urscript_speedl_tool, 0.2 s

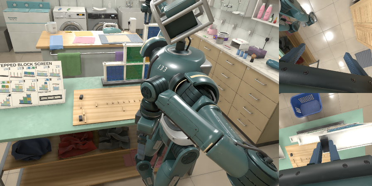R 82 335 1573, -5 98 17, 96 0 27, 19. L 61 482 463, 0 100 1, -35 1 -94, 110. Base. Camera 855, 4 53 85, 100 -7 0

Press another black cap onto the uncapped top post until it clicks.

speedl(in_tool([-0.004, -0.001, 0.036, 0.00, 0.00, 0.00]), a=5) # right
rq_move(255) # right
speedl(in_tool([0.000, 0.000, 0.000, 0.00, 0.00, 0.00]), a=5) # left
rq_move(0) # left
set_base([0.000, 0.000, 0.00])
